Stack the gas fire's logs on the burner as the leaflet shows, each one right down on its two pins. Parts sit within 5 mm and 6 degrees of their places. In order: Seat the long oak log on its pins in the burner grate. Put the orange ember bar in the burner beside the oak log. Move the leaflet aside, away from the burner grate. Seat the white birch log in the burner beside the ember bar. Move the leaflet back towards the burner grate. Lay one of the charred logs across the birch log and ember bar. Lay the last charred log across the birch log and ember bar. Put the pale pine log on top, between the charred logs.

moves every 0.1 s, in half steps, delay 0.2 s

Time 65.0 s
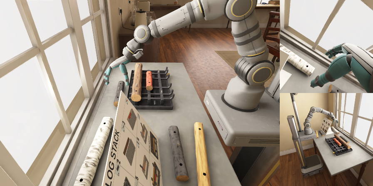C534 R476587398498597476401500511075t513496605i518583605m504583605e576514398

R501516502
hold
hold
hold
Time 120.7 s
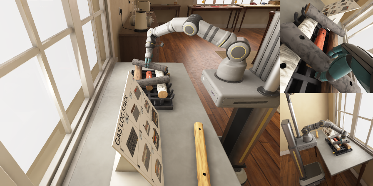C534 R514618513499600501466500406040t513513604i517565605m503565605e571546484

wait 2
Rt500511498i500493499m500496499
R500498500t500503500i500498500m500499500
Rt500499500i500501500m500501500
R500494500t500499500i500502500m500502500
R500482500t500498500i500502500m500502500
R500466500498500501500t501500500i500501500m500501500
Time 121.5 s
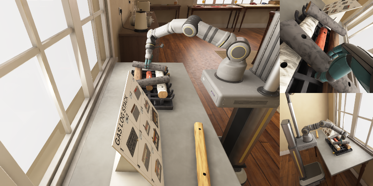C534 R514620513499600501466500406042t513511604i517566605m503566605e570547483

R501434496t500496500i500504500m500504500
R500406485498502501500t500491500i500509500m500510500
R499392457500510500500t499492500m500509500
R496394424499518498500i500506500
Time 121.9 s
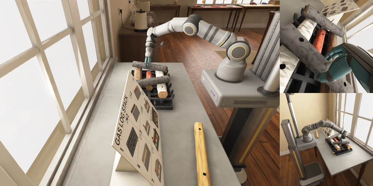C534 R514615513499600500466500406046t514510604i517568605m503568605e571545483

R496414391499526498500
R497436372499532498500e546402401
R502458361500536500500
R504472354500538500500
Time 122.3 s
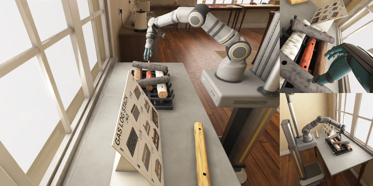C534 R514598503499600500458500409062t513502605i517577605m503577605e575531474

R508482353500538500500
R513486354498538499500
R519490354498538499500
R523492353498540499500
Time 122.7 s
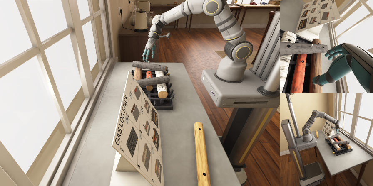C534 R514592480499600501440500420063t513502604i517577605m503577605e586516459

R527494354499540498500
R530496355500540500500
R534498358500540500500
R539500361500540500500
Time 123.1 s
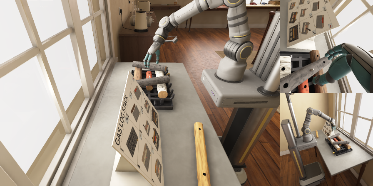C534 R518591453500600501422500438063t513502604i517577605m503577605e605507452

R540502371500538500500
R539504382498536501500
R539504390498532501500
R540506394498530501500
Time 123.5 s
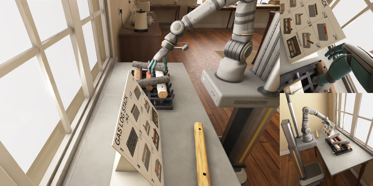C534 R524591433500600502411501454063t513502604i517577605m503577605e613505452

R541506398498530501500
R546510392498532501500
R552512385498534501500
R558516377498536501500
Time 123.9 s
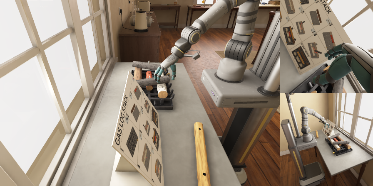C534 R531592415501600501405501470063t513502604i517577605m503577605e616504451

R563520373499536502500
R568528374499534502500e496518422
R571534377498534501500
R572542381498532501500
